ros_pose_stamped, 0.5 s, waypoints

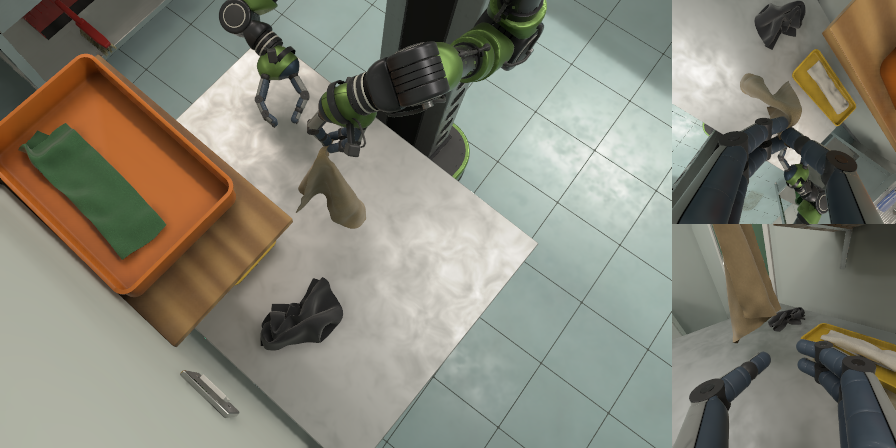R 369 -59 988, 65 71 -26, 74 -67 0, 28, tips 0 -23 145, 12 22 146, -12 22 147. L 418 122 1211, 20 -16 -97, 62 -74 25, 0, tips 0 5 145, 12 -4 147, -12 -3 147. Base. Camera 729 413 2141, -21 -19 -96, -66 75 0
right_pose: {position: {x: 0.3689, y: -0.0588, z: 0.9879}, orientation: {x: -0.726, y: -0.323, z: -0.556, w: 0.245}}
right_gripper: {position: 0.0281}
right_thumb: {thumb_x: 0.0000, thumb_y: -0.0233, thumb_z: 0.1455}
right_index: {index_x: 0.0115, index_y: 0.0218, index_z: 0.1465}
right_middle: {middle_x: -0.0115, middle_y: 0.0221, middle_z: 0.1471}
left_pose: {position: {x: 0.4175, y: 0.1223, z: 1.2114}, orientation: {x: 0.931, y: 0.340, z: 0.068, w: 0.110}}
left_gripper: {position: 0.0000}
left_thumb: {thumb_x: 0.0000, thumb_y: 0.0055, thumb_z: 0.1448}
left_index: {index_x: 0.0115, index_y: -0.0038, index_z: 0.1474}
left_middle: {middle_x: -0.0115, middle_y: -0.0031, middle_z: 0.1472}
base: {forward: 0.0000, left: 0.0000, turn_left: 0.000}

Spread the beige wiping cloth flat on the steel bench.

right_pose: {position: {x: 0.3691, y: -0.0589, z: 0.9879}, orientation: {x: -0.726, y: -0.323, z: -0.556, w: 0.245}}
right_gripper: {position: 0.0284}
right_thumb: {thumb_x: 0.0000, thumb_y: -0.0234, thumb_z: 0.1454}
right_index: {index_x: 0.0115, index_y: 0.0219, index_z: 0.1464}
right_middle: {middle_x: -0.0115, middle_y: 0.0218, middle_z: 0.1468}
left_pose: {position: {x: 0.4172, y: 0.1227, z: 1.2122}, orientation: {x: 0.913, y: 0.388, z: 0.050, w: 0.114}}
left_thumb: {thumb_x: 0.0000, thumb_y: -0.0190, thumb_z: 0.1298}
left_index: {index_x: 0.0115, index_y: 0.0174, index_z: 0.1356}
left_middle: {middle_x: -0.0115, middle_y: 0.0180, middle_z: 0.1351}
